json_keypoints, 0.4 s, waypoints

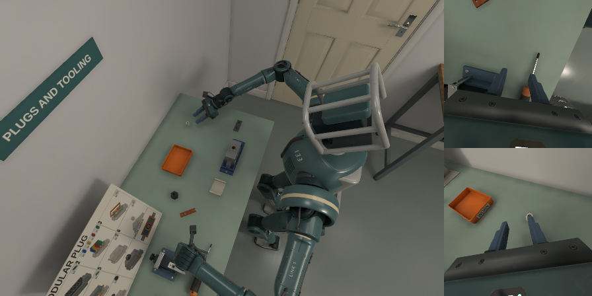R 627 -180 81, 64 51 -58, 63 -78 0, 40. L 381 440 81, 2 -20 -98, -100 -1 -2, 44. Base. Camera 257 521 1096, 15 -48 -86, -94 -33 2
{"right": {"points": [550.7, -240.8, 150.3, 608.3, -156.4, 80.7, 645.6, -203.0, 80.7]}, "left": {"points": [377.7, 464.2, 199.0, 348.4, 439.8, 80.8, 412.9, 440.6, 82.2]}, "base": [0.0, 0.0, 0.000]}

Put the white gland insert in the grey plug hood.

{"right": {"points": [587.6, -228.4, 117.5, 657.2, -152.8, 48.7, 687.4, -204.4, 48.5]}, "left": {"points": [429.5, 428.8, 202.6, 405.3, 368.3, 96.8, 469.5, 373.7, 98.7]}, "base": [0.0, 0.1, 0.000]}
